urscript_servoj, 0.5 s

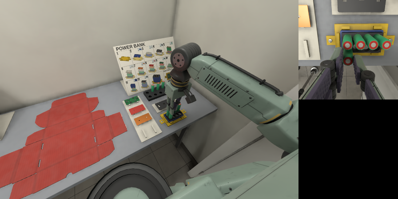R joints 110 103 -68 124 113 -100 15, 484 -254 103, 0 0 -100, 8 -100 1, 16. Torso joints 559. Base. Head -22 46. Camera 231 -31 490, 64 -26 -72, -38 -93 0
servoj([1.9142, 1.7992, -1.1848, 2.1685, 1.9761, -1.7454, 0.2540])
rq_move(220)
set_torso([0.559])
set_base([0.000, 0.000, 0.0000])
set_head([-0.3890, 0.7995])

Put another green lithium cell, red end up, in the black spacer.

servoj([1.9151, 1.7890, -1.1969, 2.1782, 1.9620, -1.7385, 0.2561])
rq_move(232)
set_head([-0.3872, 0.7996])
